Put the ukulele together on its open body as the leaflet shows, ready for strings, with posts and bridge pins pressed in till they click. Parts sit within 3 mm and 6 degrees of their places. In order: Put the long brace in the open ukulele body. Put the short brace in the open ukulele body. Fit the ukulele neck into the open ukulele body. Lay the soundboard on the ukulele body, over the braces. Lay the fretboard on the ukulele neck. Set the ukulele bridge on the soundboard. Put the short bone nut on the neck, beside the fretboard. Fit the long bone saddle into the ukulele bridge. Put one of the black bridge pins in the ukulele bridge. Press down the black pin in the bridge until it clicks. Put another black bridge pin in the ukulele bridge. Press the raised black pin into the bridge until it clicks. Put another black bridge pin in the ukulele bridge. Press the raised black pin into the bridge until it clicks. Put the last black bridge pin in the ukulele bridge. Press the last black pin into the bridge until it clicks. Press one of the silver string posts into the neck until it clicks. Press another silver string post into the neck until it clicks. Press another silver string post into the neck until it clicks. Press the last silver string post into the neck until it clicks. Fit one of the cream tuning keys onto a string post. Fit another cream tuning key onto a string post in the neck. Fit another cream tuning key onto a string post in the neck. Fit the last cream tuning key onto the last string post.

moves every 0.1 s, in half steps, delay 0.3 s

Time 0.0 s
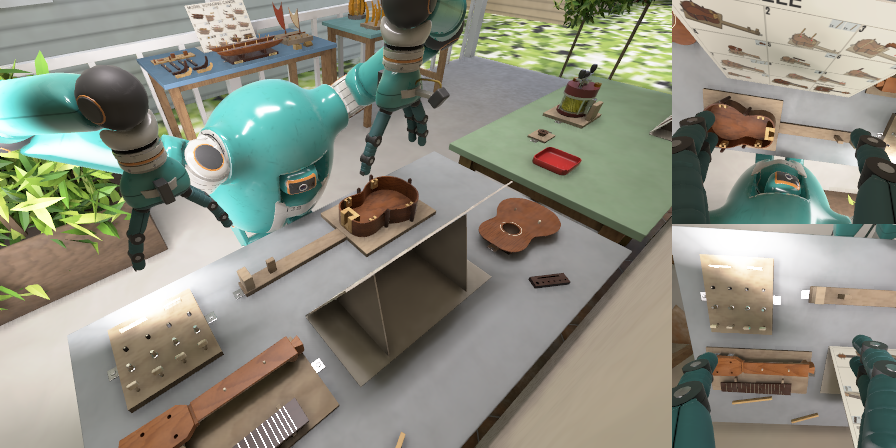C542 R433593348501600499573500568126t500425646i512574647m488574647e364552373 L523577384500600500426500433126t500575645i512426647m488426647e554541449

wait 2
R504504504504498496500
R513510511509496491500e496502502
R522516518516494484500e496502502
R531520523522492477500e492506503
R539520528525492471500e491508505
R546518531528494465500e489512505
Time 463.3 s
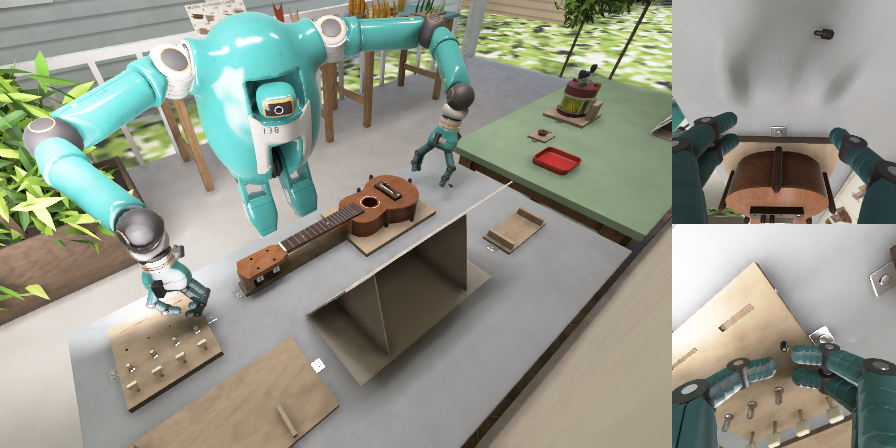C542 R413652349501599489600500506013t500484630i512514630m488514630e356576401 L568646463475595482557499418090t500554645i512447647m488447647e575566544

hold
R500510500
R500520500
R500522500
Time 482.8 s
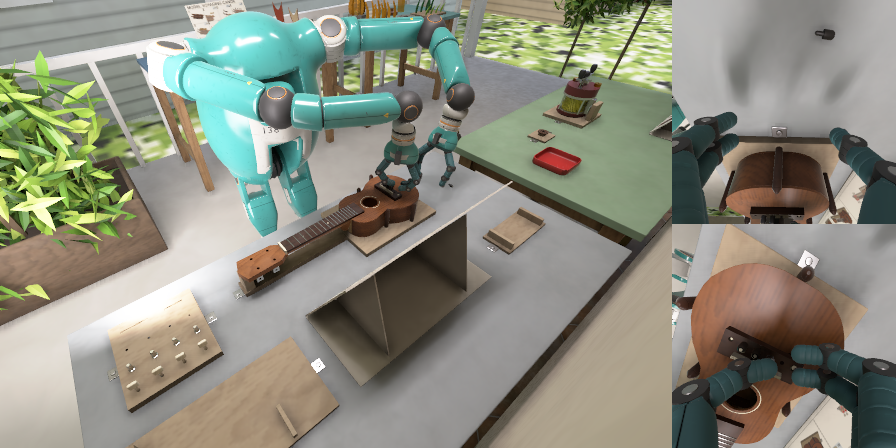C542 R539638438500600500593500463012t500485629i512514631m488514631e465578436 L568646463475595482557499418090t500554645i512447647m488447647e574566544

R500512498t500495504
R502508498
R502508500
R500510500
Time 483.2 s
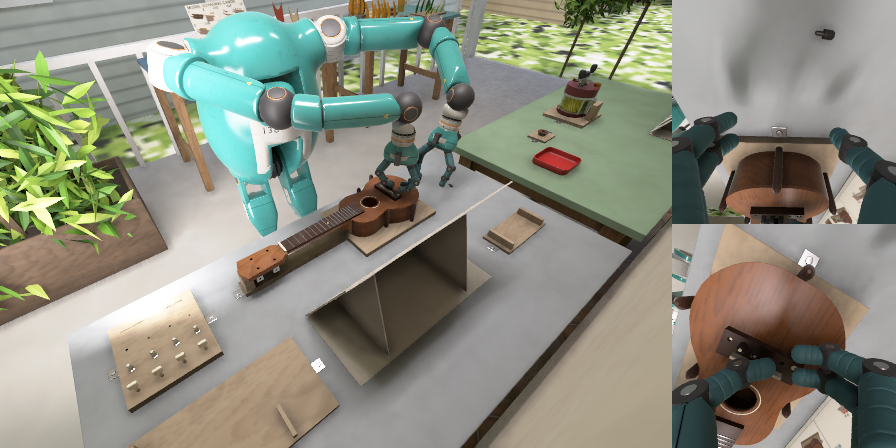C542 R539638438500600500593500463013t500484630i512514631m488514631e465578436 L568646463475595482557499418090t500554645i512447647m488447647e574566544

R500510500t500497504
R500512500t500497504
hold
R500512498
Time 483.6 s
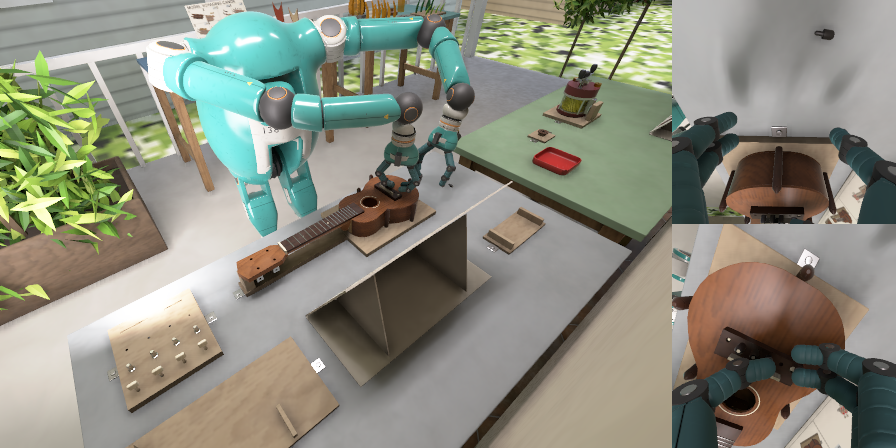C542 R540639438500600500593500463013t500484629i512514631m488514631e465578437 L568646463475595482557499418090t500554645i512447647m488447647e574566544

hold
hold
R500498498
R500486498
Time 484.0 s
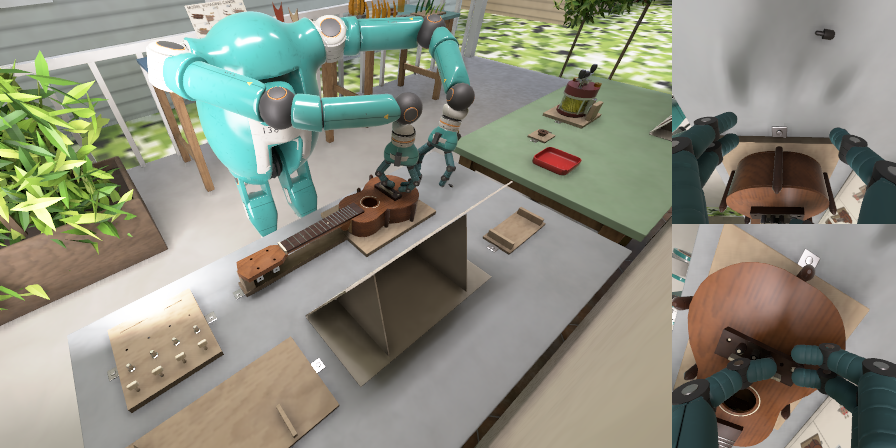C542 R539639438500600500593500463012t500485629i512514631m488514631e465578437 L568646463475595482557499418090t500554645i512447647m488447647e574566544

R500478498t500496503
R500474500t500500499
R500484502t500502497
Rt500503497
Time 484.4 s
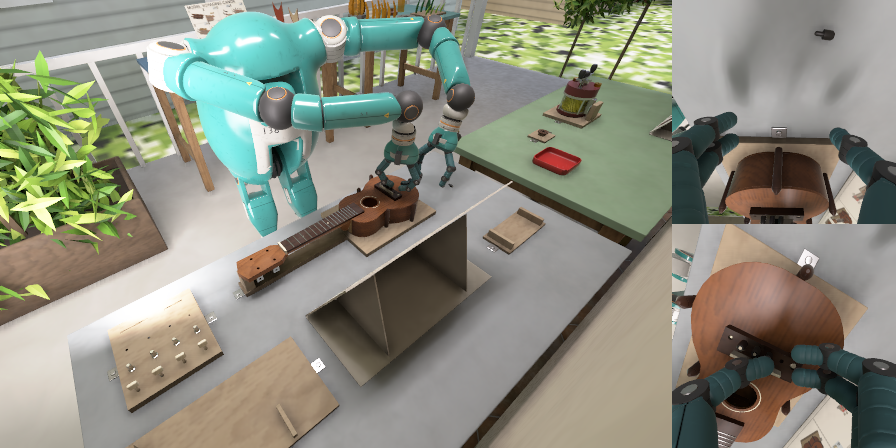C542 R539637437500600500593500463015t500482633i512514631m488514631e465578436 L568646463475595482557499418090t500554645i512447647m488447647e575566544

hold
hold
R500486500 L500486500
R500470500 L500466500
R500452500 L500444500
